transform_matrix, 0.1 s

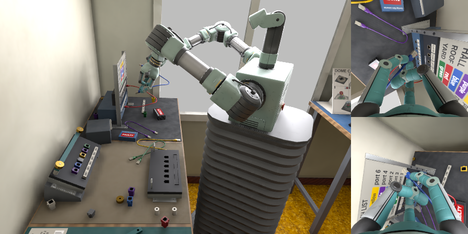R 708 -127 273, 85 9 -52, -52 -7 -85, 15, tips 0 28 100, 8 5 147, -9 5 147. L 600 59 211, 39 22 -89, 54 73 42, 15, tips 0 -28 100, 9 -6 147, -8 -4 146. Base. Camera -113 997 697, 41 -77 -48, -87 -49 5
right matrix: 0.116 -0.519 0.847 0.708 -0.993 -0.068 0.094 -0.127 0.009 -0.852 -0.523 0.273; gripper: 0.015; thumb: 0.000 0.028 0.100; index: 0.008 0.005 0.147; middle: -0.009 0.005 0.147
left matrix: -0.748 0.537 0.390 0.600 0.643 0.733 0.222 0.059 -0.167 0.417 -0.893 0.211; gripper: 0.015; thumb: 0.000 -0.028 0.100; index: 0.009 -0.006 0.147; middle: -0.008 -0.004 0.146
base: 0.000 0.000 0.000

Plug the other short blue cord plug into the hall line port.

right matrix: 0.245 -0.533 0.810 0.734 -0.970 -0.134 0.205 -0.133 -0.001 -0.836 -0.549 0.236; gripper: 0.019; thumb: 0.000 0.028 0.099; index: -0.012 0.004 0.137; middle: 0.011 0.003 0.136
left matrix: -0.648 0.593 0.478 0.621 0.757 0.569 0.322 0.048 -0.081 0.571 -0.817 0.210; gripper: 0.018; index: -0.011 -0.003 0.136; middle: 0.012 -0.002 0.136
base: 0.000 0.000 0.001
